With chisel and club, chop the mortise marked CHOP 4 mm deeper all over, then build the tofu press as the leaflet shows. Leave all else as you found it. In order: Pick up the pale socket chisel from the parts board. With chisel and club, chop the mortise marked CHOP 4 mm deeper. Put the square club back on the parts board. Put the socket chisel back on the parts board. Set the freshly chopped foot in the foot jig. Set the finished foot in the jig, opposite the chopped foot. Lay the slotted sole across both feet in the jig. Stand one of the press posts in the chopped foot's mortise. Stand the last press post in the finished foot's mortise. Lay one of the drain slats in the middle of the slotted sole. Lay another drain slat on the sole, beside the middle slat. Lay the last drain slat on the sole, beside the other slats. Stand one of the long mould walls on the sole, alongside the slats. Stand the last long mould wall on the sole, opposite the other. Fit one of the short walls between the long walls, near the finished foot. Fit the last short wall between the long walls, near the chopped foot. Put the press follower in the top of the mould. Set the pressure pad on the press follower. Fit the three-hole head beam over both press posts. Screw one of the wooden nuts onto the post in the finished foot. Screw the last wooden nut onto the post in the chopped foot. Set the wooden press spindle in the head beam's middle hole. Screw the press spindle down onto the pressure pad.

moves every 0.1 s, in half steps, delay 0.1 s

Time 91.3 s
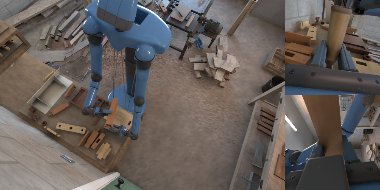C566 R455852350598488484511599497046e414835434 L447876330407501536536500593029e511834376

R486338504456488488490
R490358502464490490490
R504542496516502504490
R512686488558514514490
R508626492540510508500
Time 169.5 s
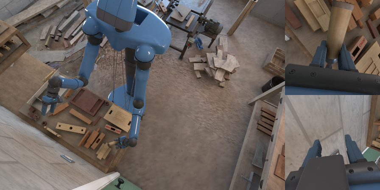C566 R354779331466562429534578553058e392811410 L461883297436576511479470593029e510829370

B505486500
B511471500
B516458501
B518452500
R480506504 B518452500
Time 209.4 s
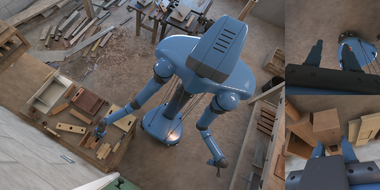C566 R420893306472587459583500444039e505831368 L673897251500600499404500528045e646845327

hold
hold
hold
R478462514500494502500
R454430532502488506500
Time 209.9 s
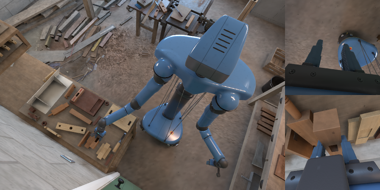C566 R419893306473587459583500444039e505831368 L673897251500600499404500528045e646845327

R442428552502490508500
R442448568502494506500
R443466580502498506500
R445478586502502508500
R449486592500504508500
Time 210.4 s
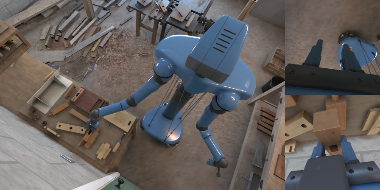C566 R404878323470586459586506450039e497827373 L673897251500600499404500528045e646845327

R453486594500504506500
R457488596502506506500
R463492590502506508500
R480496556
R494498518
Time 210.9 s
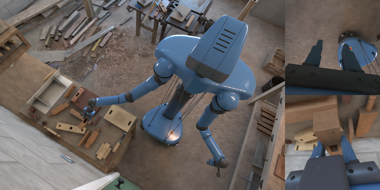C566 R392876347463584461583512446039e493826383 L673897251500600499404500528045e646845327

hold
hold
hold
hold
B500501500
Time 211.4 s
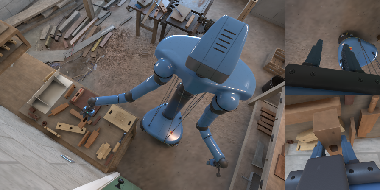C566 R392876348462584461583512446039e493826384 L673897251500600499404500528045e646845327

B499503500
B499504499
hold
hold
hold
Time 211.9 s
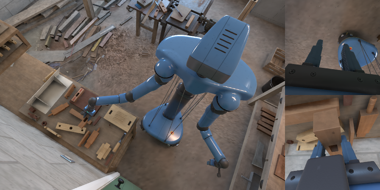C566 R393875348462584461583512446039e494826383 L675897251500600499404500528045e647845326

hold
hold
hold
hold
R508510540500500498500
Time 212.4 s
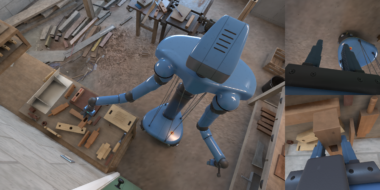C566 R393876348463584461583512446039e494826383 L674897251500600499404500528045e647845326

R513524582500498494500
R519530598500498492500
R521530596500498492500
R527532592500498492500
R533530588498498492500
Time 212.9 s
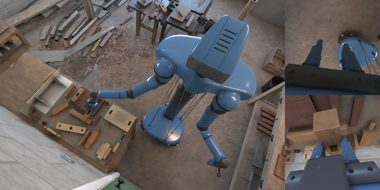C566 R398884372469586461585507448039e496828393 L674897251500600499404500528045e647845326

R535526586498496492500
R535526580496496494500
R530532562496498496500
R520536540498500496500
R508522518500500498500
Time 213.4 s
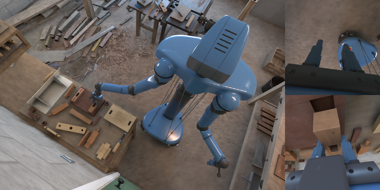C566 R406893390475587457586500449039e499830401 L674897251500600499404500528045e647845326

hold
hold
hold
R498500500492500492500
R496502502484500484500
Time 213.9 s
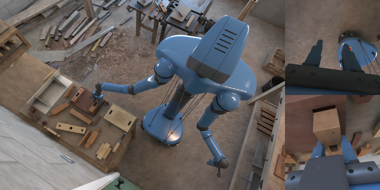C566 R406894391477587456586497450039e497828402 L674897251500600499404500528045e647845326

R496502502488500488500
R498506502
R502504502
R504500504
R502500502502500500500
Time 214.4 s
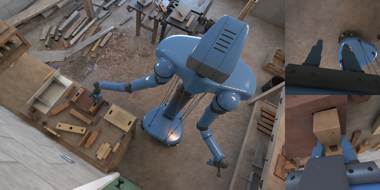C566 R406895391482585451586490450039e492824404 L674897251500600499404500528045e647845326

R498500502504500498500
hold
R496500500502500502500
R500502498506500512500
R504502498510500518500
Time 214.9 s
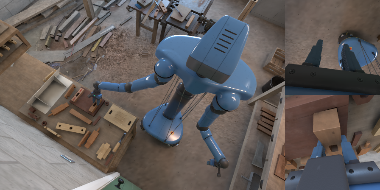C566 R405896391480587455586494449039e494826403 L674897251500600499404500528045e647845326

R504502498
R502502498
R500504498
R500502500
hold
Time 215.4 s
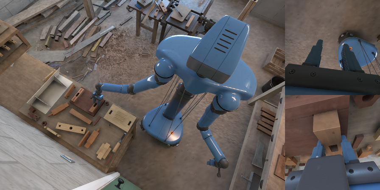C566 R406897391475587457586500449039e497829402 L674897251500600499404500528045e647845326

hold
R502496500500500502500
hold
R500502500
R500508500
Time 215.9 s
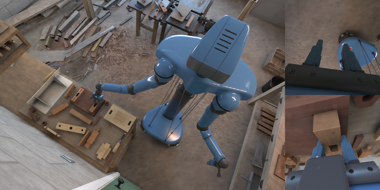C566 R406897391475587457586501449039e498829402 L674897251500600499404500528045e647845326

R500510500500500500516
hold
hold
hold
hold
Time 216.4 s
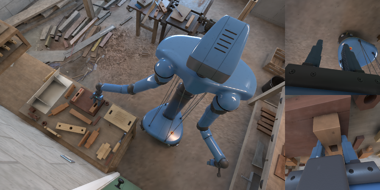C566 R406898391475587457586501449049e497829402 L674897251500600499404500528045e647845326

hold
R500494500
R500484500
R502472500
R502460500
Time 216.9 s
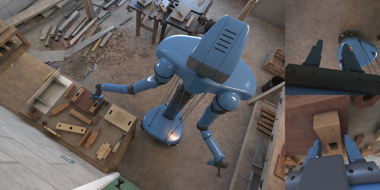C566 R406895391474587457586501449055e498829402 L674897251500600499404500528045e647845326

R500466500498498500500
R500484500
hold
hold
hold
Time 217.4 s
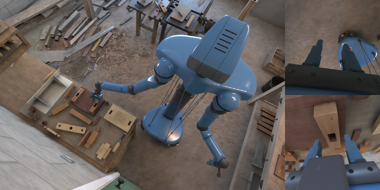C566 R406891391475586457587500450055e499830402 L674897251500600499404500528045e647845326

hold
R520480514508488504505
R540464526516476508500
R546470510518472508500
R542486484516470506500
R540496464516466504500
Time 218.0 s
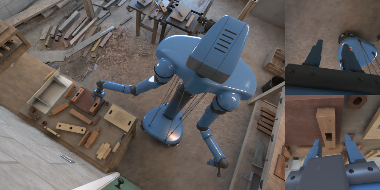C566 R413885394476589461593508463060e505833401 L674897251500600499404500528045e647845326

R538500456516466504500
R538502456514468504500
R540502456514468502500
R542502456514466502500
R542502456512466502500
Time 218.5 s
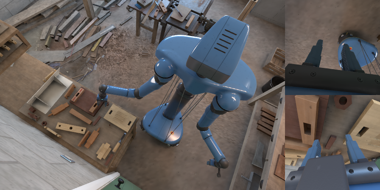C566 R423885383484594468599515495060e512838395 L674897251500600499404500528045e647845326

R544502456512466502500
R544502458512466502500
R544502460512468502500
R546502464512468502500
R548502466512466502500
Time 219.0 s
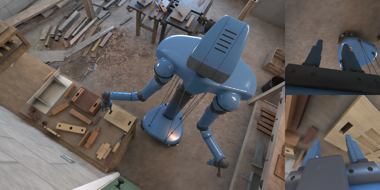C566 R437886370491597477593516532060e522841390 L674897251500600499404500528045e647845326

R548504468512466500500
R548504472514466500500
R548506474512466500500
R550508478512468500500
R548510480512468500500
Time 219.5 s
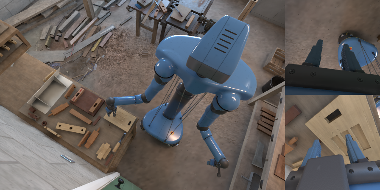C566 R449887363495599486580512559060e528843388 L674897251500600499404500528045e647845326

R548514484512466498500
R550516486512466498500
R550520488512466496500
R544518492512470496500
R526510496508482498500
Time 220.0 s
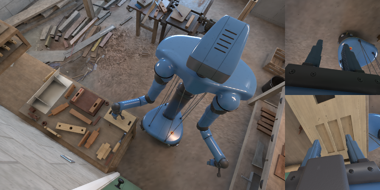C566 R464892358500600498554502584060e538845388 L674897251500600499404500528045e647845326

R510504498502494500500
hold
hold
hold
hold
R498498500
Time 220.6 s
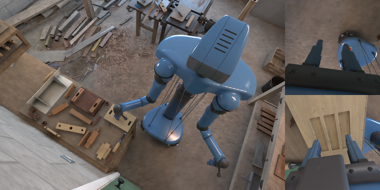C566 R466893358500600500550500587060e539845388 L674897251500600499404500528045e647845326

hold
hold
hold
R500524500
R500546500
R500548500
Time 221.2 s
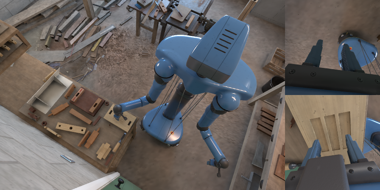C566 R466894358500600500550500587060e539845388 L674897251500600499404500528045e647845326

R500538500
R500522500
hold
hold
hold
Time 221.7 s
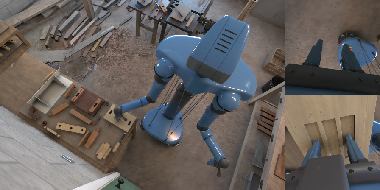C566 R466903358500600500550500586060e539845388 L674897251500600499404500528045e647845326

R500500500500500500460
R500500500500500500460
R500500500500500500460
hold
R500500500500500500460
R498500498500500500490
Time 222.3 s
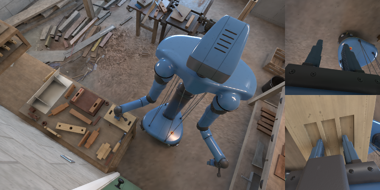C566 R466903358500600500550500586045e540845388 L674897251500600499404500528045e647845326

R498494498500500500490
R498484500500500500490
R500468500
R500452500
R500452500
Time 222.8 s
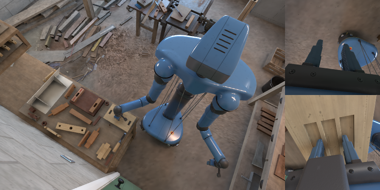C566 R466899358500600500550500586045e539845388 L674897251500600499404500528045e647845326

R500472500
hold
hold
hold
R460484504498498504500
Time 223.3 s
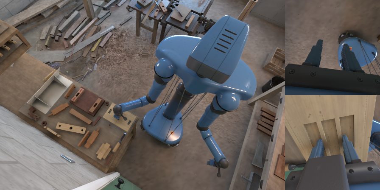C566 R465894358500600500550500586045e539845388 L674897251500600499404500528045e647845326

R420468507498498508500
R404460509498498510500
R406462513498498510500
R408458519498498512500
R412454521498498512500
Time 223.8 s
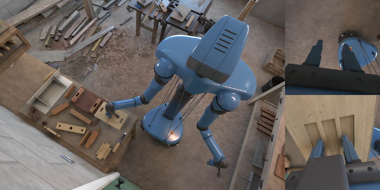C566 R444886360493600498548505588045e525842385 L674897251500600499404500528045e647845326

R416450525498498512500
R422452525500498510500
R452468518500498506500
R484486506
hold
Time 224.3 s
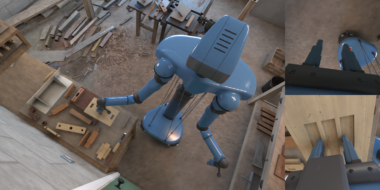C566 R425877366485599497546510588045e510836384 L674897251500600499404500528045e647845326

hold
hold
hold
R502496500
R504496500
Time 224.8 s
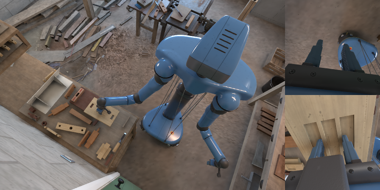C566 R425877366485599497546510588045e510836384 L674897251500600499404500528045e647845326

hold
R502496500
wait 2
B500498500
B500491500
B500481500
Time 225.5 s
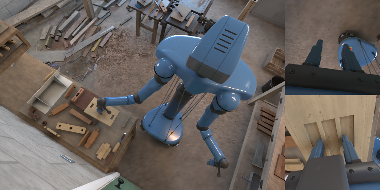C566 R426877366485599497546510588045e510836384 L674897251500600499404500528045e647845326

B500471500
B500462500
B500455500
B500451500
B500448500
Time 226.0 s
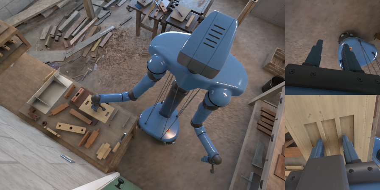C566 R408877376485599497546510588045e491836395 L657897261500600499404500528045e627845338

B500446500
B500447500
B501451500
B501455500
B500461500
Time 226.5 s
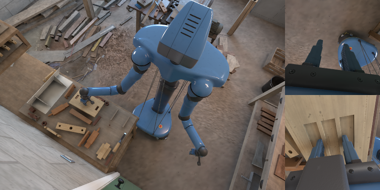C566 R383877390485599497546510588045e467836409 L632897275500600499404500528045e603845351

B499469500
B500478500
B500487500
hold
hold
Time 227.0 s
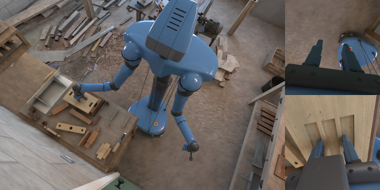C566 R372877397486599497546510588045e458836415 L621897282500600499404500528045e594845357

hold
hold
hold
hold
R520526518502504488500
